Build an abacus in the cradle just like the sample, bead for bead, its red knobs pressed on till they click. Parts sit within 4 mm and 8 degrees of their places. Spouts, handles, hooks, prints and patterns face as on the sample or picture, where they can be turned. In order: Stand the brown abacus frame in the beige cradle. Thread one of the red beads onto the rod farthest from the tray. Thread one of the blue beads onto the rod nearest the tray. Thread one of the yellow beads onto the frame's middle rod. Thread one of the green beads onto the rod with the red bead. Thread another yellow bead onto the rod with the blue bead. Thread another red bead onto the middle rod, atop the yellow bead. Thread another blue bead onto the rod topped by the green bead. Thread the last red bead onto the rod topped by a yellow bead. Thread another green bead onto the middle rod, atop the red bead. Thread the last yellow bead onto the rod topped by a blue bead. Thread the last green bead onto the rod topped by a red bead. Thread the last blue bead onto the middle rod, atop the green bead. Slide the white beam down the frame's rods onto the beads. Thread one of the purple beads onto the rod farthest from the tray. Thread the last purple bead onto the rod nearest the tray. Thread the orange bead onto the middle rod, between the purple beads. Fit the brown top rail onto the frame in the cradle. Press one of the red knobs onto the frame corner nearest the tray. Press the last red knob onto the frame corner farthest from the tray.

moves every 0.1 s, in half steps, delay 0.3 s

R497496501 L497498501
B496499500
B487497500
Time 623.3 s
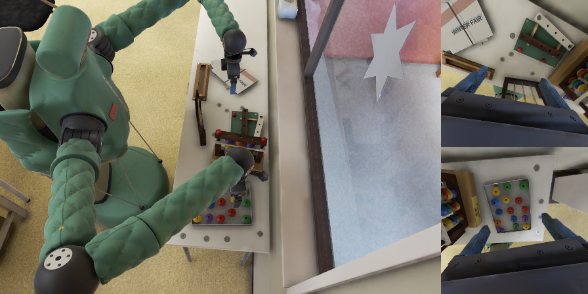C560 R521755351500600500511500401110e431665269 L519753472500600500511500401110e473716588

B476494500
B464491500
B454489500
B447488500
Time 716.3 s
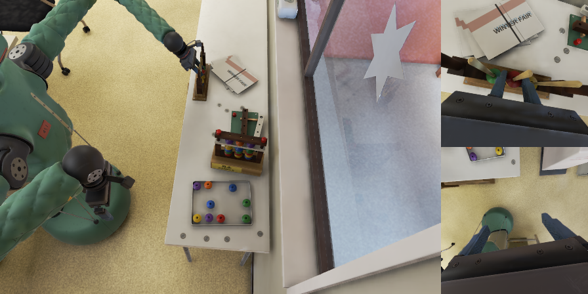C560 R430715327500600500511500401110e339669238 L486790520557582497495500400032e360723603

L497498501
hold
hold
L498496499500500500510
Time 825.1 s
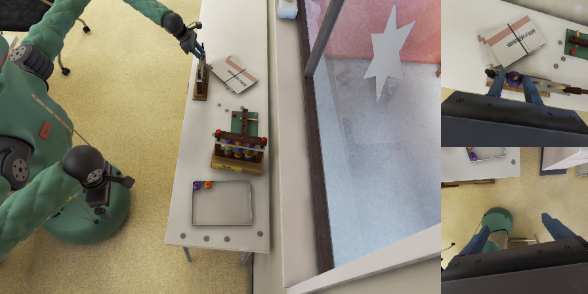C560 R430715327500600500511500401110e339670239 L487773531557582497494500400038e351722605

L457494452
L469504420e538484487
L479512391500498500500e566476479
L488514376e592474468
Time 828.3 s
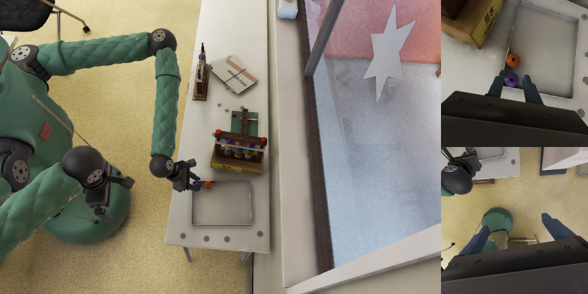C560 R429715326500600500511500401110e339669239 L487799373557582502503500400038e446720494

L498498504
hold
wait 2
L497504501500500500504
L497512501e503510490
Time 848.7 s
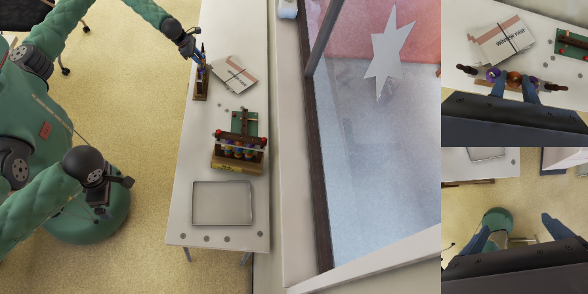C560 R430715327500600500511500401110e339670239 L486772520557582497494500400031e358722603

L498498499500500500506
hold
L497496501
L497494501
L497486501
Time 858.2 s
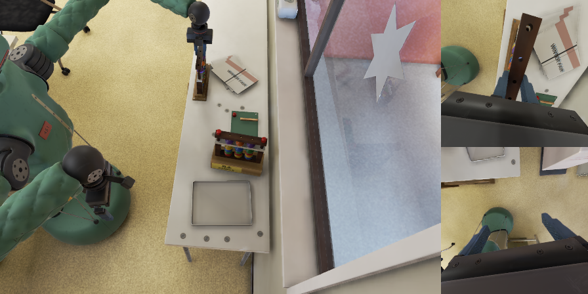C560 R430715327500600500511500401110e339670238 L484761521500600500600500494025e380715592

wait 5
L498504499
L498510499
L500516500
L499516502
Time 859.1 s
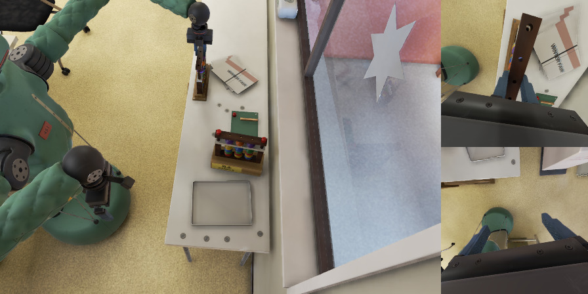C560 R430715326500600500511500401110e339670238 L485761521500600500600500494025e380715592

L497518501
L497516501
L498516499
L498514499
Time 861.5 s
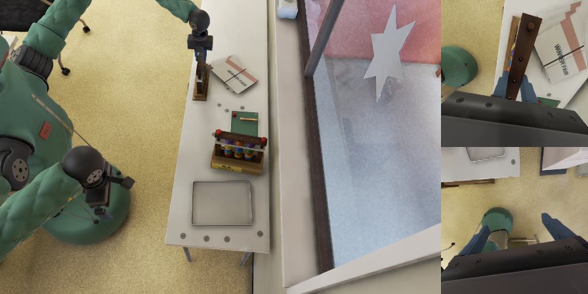C560 R430715326500600500511500401110e339670239 L485769520500600500600500494025e378692586

hold
hold
hold
hold
L500488500
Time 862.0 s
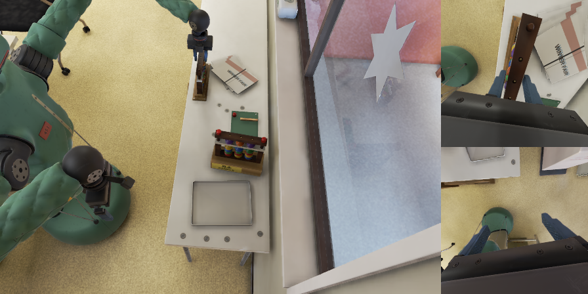C560 R430715326500600500511500401110e339670239 L485770520500600500600500494036e378692586

L500476500e507508499
L498460499e507518504
L499448497
L509454487
L521468472500502500500
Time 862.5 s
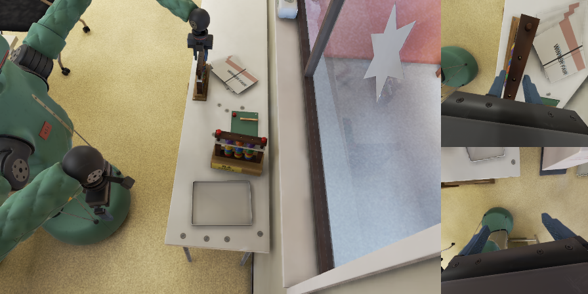C560 R430715326500600500511500401110e339670239 L485767520500600500600500494036e378692586

L537492453500510500500
L550510436500522500500
L559528422500532500500e585504437
L564538416501538498500e589506430
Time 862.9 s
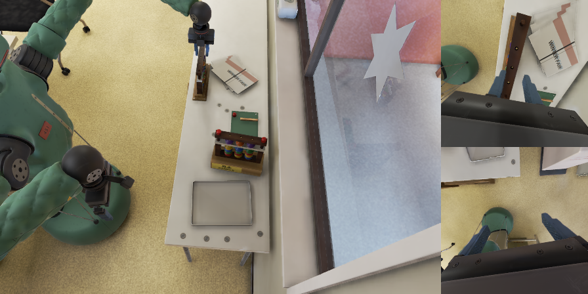C560 R429715326500600500511500401110e339670238 L487758517500600500600500493036e381691584

L564542418501540498500e589520430
L561550419498542499500e589532430
L560560420498542499500e585540428
L560566425498542499500e581544427
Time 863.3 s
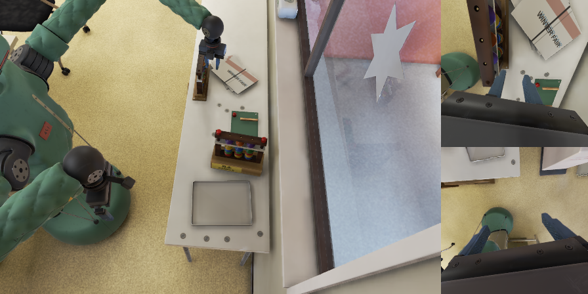C560 R430715326500600500511500401110e339670239 L500764501500600501596500471036e397691572

L555568431501540498500
L549568437501538498500
L541566445498530499500
L534560454498518499500e547546445
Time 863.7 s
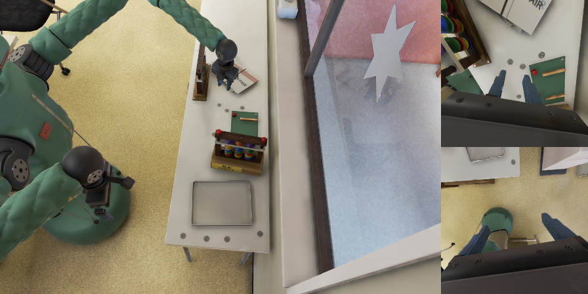C560 R430715326500600500511500401110e339670239 L514777483499600500582500442036e414698557

L524552470e536536455
L513544482e528534467
L505532494e516526481
L499520497
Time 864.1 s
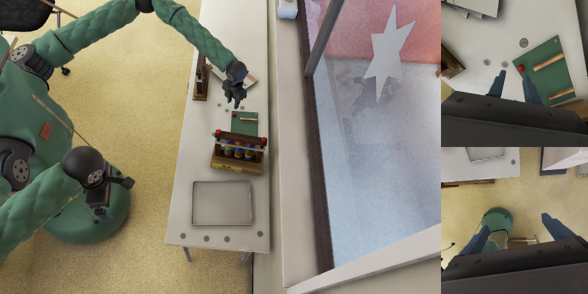C560 R430715326500600500511500401110e339670239 L524792470499600500567501426036e426708545

hold
L498500504
hold
hold
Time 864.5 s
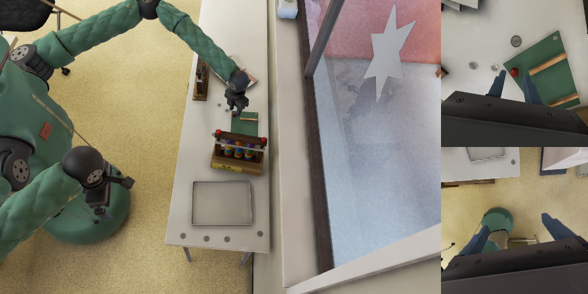C560 R430715326500600500511500401110e339670239 L526800467500600500567500426036e429712542

hold
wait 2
L497496501501500498493
hold
hold
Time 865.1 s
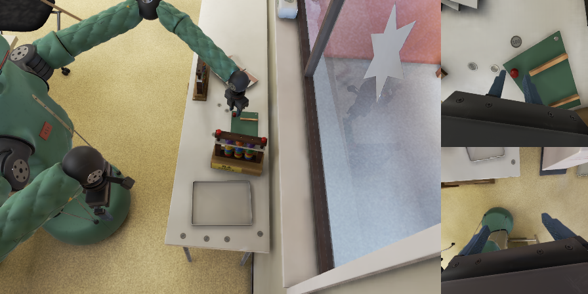C560 R430715326500600500511500401110e339670239 L526801468500600500567500426036e429712542

hold
L497504501
L497516501
L498522499
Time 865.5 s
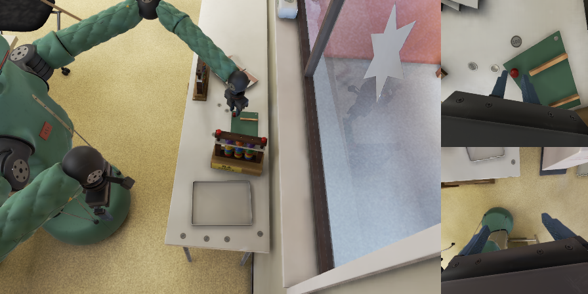C560 R430715326500600500511500401110e339670239 L526801467500600500567500426029e429711542

L497520501
L497512501
hold
hold
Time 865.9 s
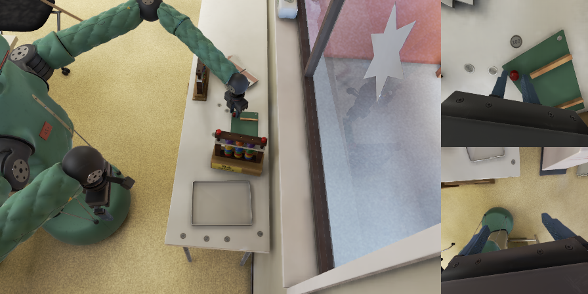C560 R430715326500600500511500401110e339670239 L526805467500600500567500426029e429713542

hold
L499496502500500500471
hold
hold
hold
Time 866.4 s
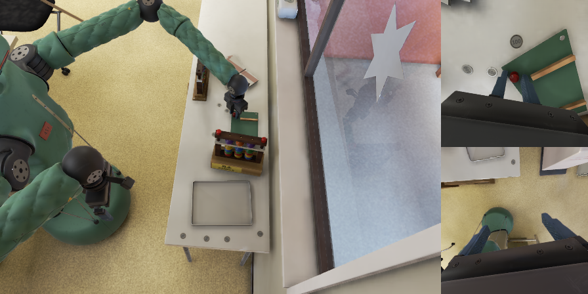C560 R430715326500600500511500401110e339670239 L526806467500600500567500426029e429714542

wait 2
L497490501
L497478501
L496460504
L489442508e496478500
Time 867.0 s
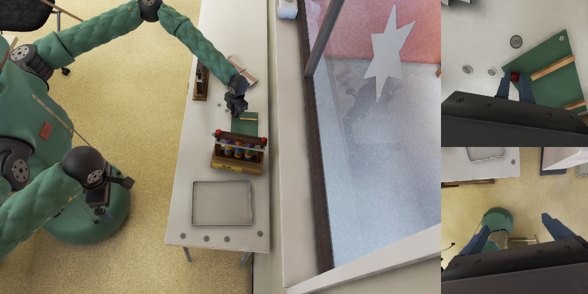C560 R430715326500600500511500401110e339670239 L526806467500600500567500426018e429714541

L473428518e484466514
L454418533e465462538
L436414548e452462556
L421412559e440460566
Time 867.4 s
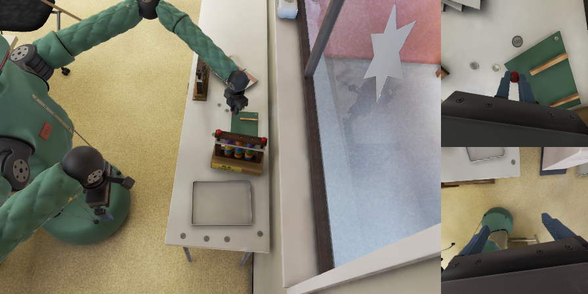C560 R430715326500600500511500401110e339670239 L525798468500600500567500426018e428710543

L413414562e432462569
L412416564e428468567
L417420559e432474560
L423428555e436480553
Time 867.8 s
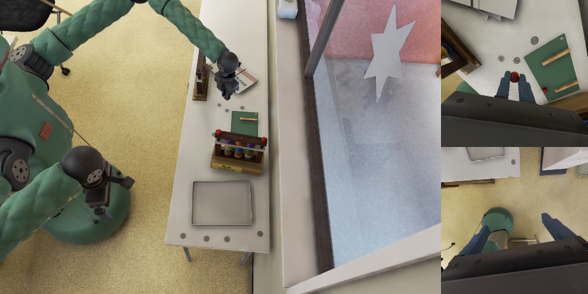C560 R429715326500600500511500401110e339670239 L513780477501600500567500426018e416700556

L432440551e444488546
L439452546499500502500e449494539
L453472535e463500529
L465492525e477504520
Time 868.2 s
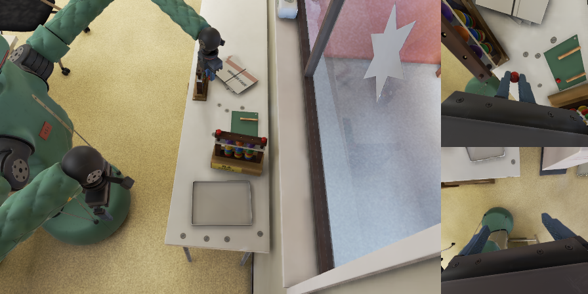C560 R429715326500600500511500401110e339670238 L495763490501600500567500426018e398693571

L479504516
L491512509
L496514503
hold
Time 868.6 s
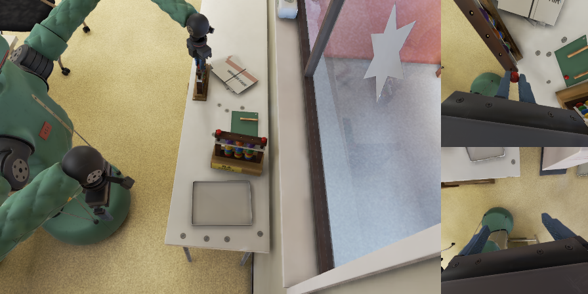C560 R429715326500600500511500401110e339670238 L484757498500600500567500426018e388692579

hold
hold
hold
hold
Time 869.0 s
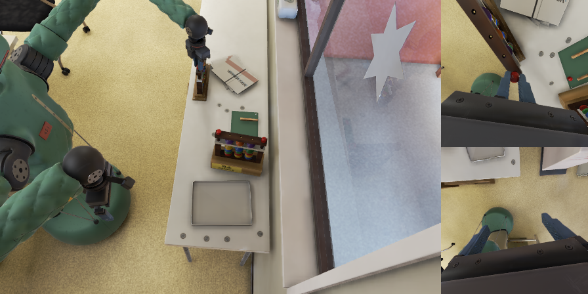C560 R430715326500600500511500401110e339670239 L483760499500600500567500426018e387693581

hold
L497502501
L500506500
L500510500
L499512502
L497512501
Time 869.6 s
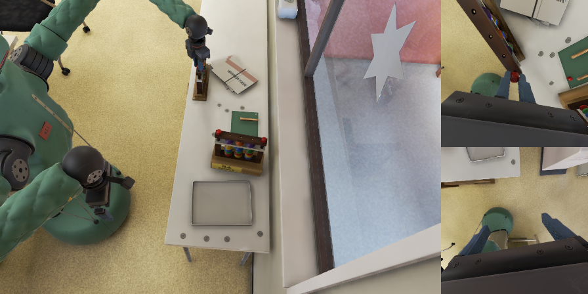C560 R430715326500600500511500401110e339670238 L483760499500600500567500426018e387693581

L497510501
L497510501
L497508501
L497510501
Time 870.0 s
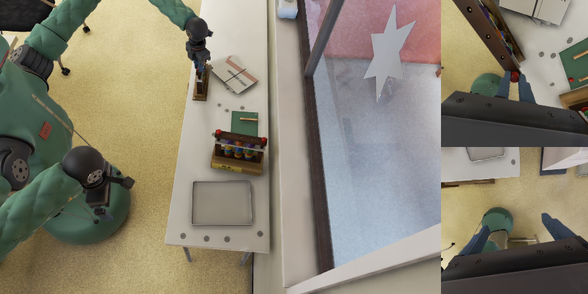C560 R430715326500600500511500401110e339670238 L483763499500600500567500426018e388694581

L499512502
L499512502
hold
hold
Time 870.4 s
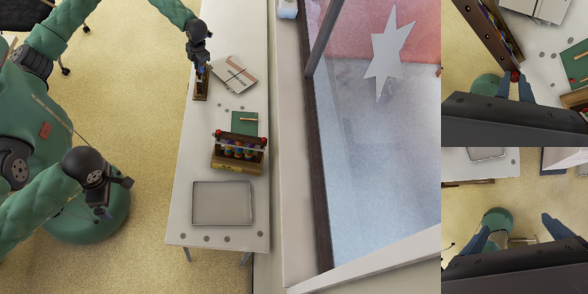C560 R429715326500600500511500401110e339670238 L483764499500600500567500426018e388695581

L497506501
L497500501
L497494501
L497490501
hold
L496490498
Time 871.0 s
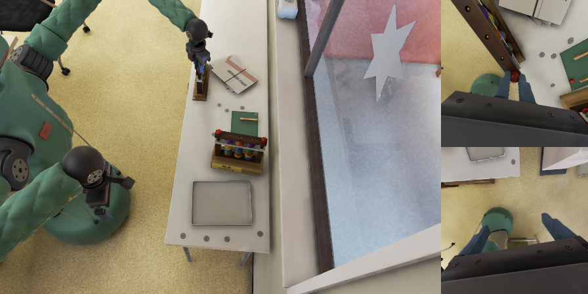C560 R430715326500600500511500401110e339670239 L483764499500600500567500426018e388695581

hold
hold
hold
L497498501
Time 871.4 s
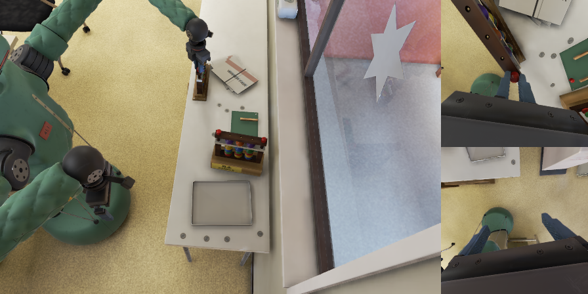C560 R430715326500600500511500401110e339670238 L483763499500600500567500426018e388695581

L497500501
L497502501
L498502499
hold
hold
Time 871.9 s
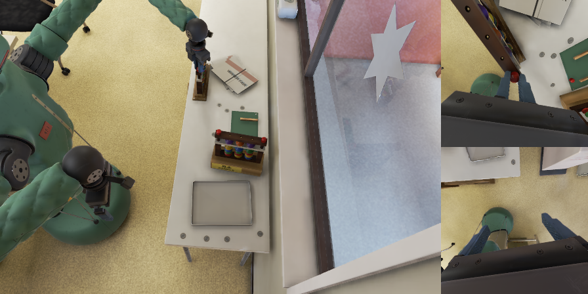C560 R430715326500600500511500401110e339670238 L483763499500600500567500426018e388695581

hold
L497500501498500499511
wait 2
L499498502
L499490502e509494491
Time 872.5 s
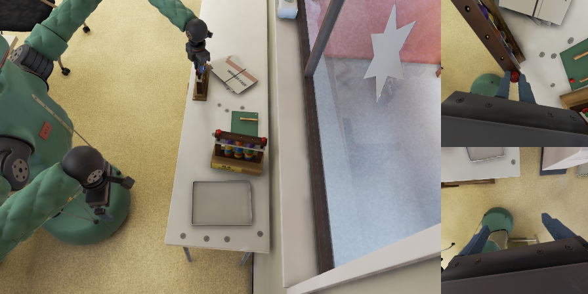C560 R430715326500600500511500401110e339670238 L483764499500600500567500426026e388695581

L497480501
L498470499
L502464496
L510470485500502500500
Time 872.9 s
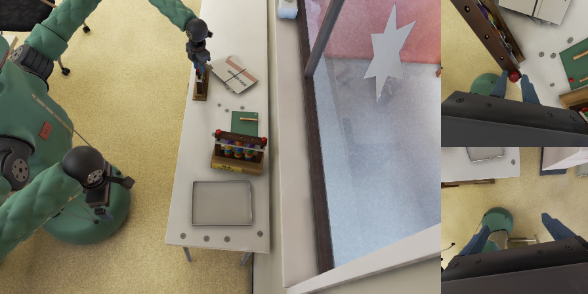C560 R430715326500600500511500401110e339670238 L483763499500600500567500426029e388695581

L519488467
L532512449500508500500e557496453
L544534430500522500500e572504440
L548548421500532500500e582518434
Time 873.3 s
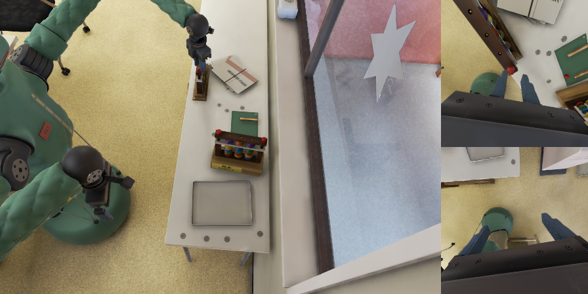C560 R429715326500600500511500401110e339670238 L485757496500600500566500425029e388692579

L554554415500538500500e588528428
L554554415501540498500e584532426
L555556413499542497500e582536420
L555556413498542499500e580540417
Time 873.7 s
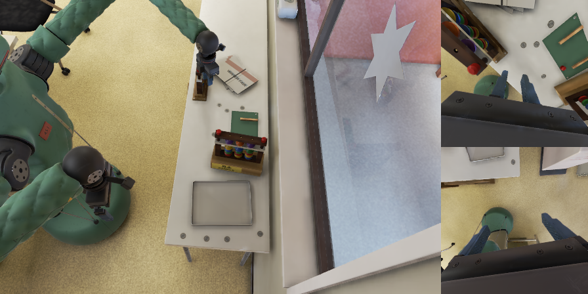C560 R430715326500600500511500401110e339670239 L495765480499600500551500414029e402693568

L555556413500542500500e576548415
L555558413501542498500e572548411
L552556419499540497500e564548411
L545550428498530499500e553546421
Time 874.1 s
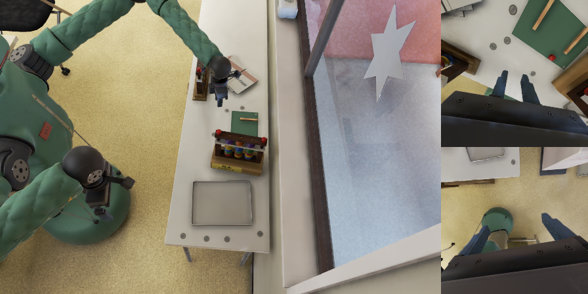C560 R430715326500600500511500401110e339670239 L508778460499600500522500402029e419699552

L538548438498516499500
L530544453499506497500
L521540468
L511532483
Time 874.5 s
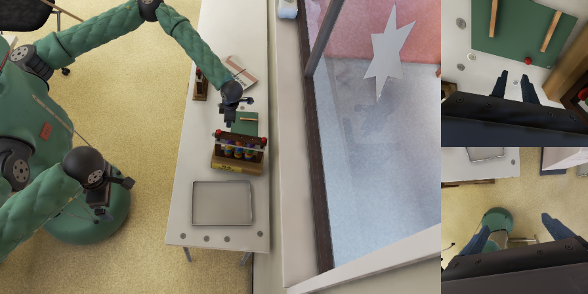C560 R430715326500600500511500401110e339670239 L518790445499600500497500400029e432708534

L503520495
L499510502
hold
hold
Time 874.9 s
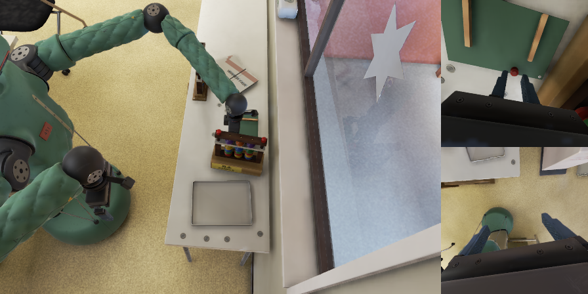C560 R430715326500600500511500401110e339670239 L523799436500600500494500400029e437715525

hold
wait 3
L497508501e507510486
L496520503e506512487
L498522504e509520487
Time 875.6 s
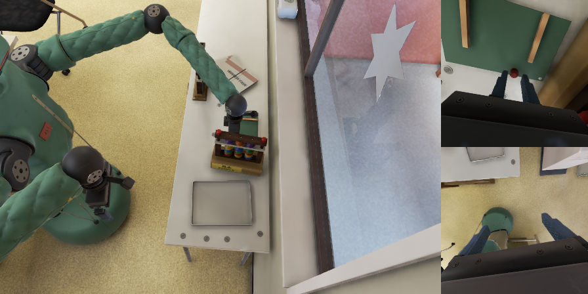C560 R430715326500600500511500401110e339670239 L524801436500600500495500400029e437716525

L499514502
L497508501
hold
hold
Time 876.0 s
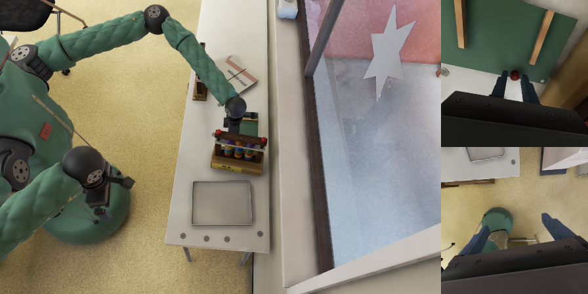C560 R430715326500600500511500401110e339670239 L524805436500600500495500400029e438717525

hold
L499496502500500500471
hold
hold
hold
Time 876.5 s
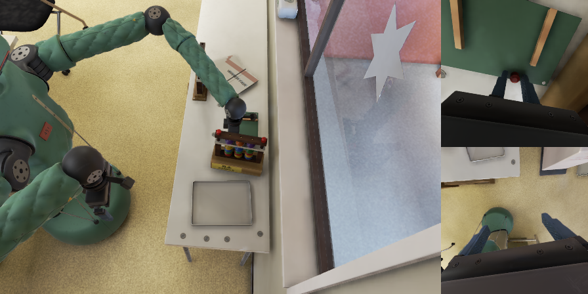C560 R429715326500600500511500401110e339670239 L523806436500600500495500400029e438718525

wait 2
L497490501
L497478501
L497462505
L495448511
